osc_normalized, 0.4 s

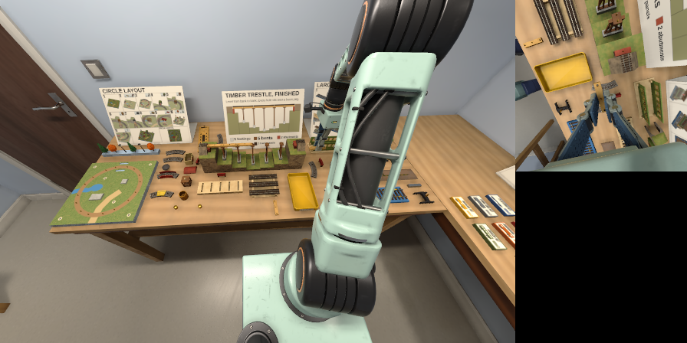R 521 -163 183, -1 -1 -100, 100 0 -1, 13. Base. Camera -5 130 699, 61 -4 -79, -6 -100 0

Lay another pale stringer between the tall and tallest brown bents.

[0.169, 0.585, 0.045, 0.000, 0.000, 0.000, 0.87, 0.000, 0.000, 0.000]
